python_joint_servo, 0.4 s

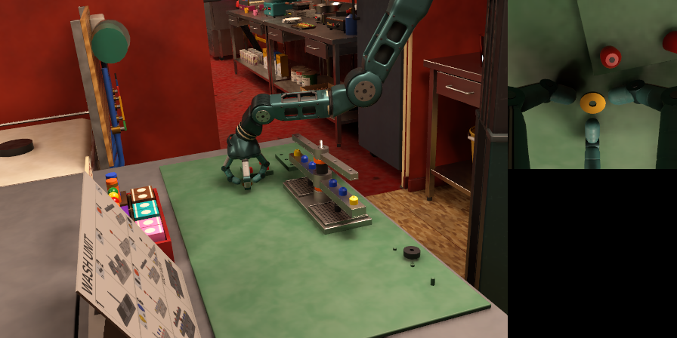R joints -9 21 67 -18 -52 -151, 562 48 888, 0 0 -100, -97 24 0, 42, tips 0 -29 137, 25 15 136, -25 14 136. Torso joints 830. Base. Camera 184 1394 1487, 24 -90 -37, -97 -22 -9
arm.servo_j([-0.157, 0.372, 1.177, -0.322, -0.915, -2.629])
arm.gripper.move(0.042)
arm.move_thumb(0.000, -0.029, 0.137)
arm.move_index(0.025, 0.015, 0.136)
arm.move_middle(-0.025, 0.014, 0.136)
torso.move(0.830)
base.move(0.000, 0.000, 0.000)

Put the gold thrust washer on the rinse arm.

arm.servo_j([-0.157, 0.373, 1.167, -0.324, -0.909, -2.627])
arm.gripper.move(0.032)
arm.move_thumb(0.000, -0.024, 0.136)
arm.move_index(0.021, 0.013, 0.136)
arm.move_middle(-0.021, 0.012, 0.136)
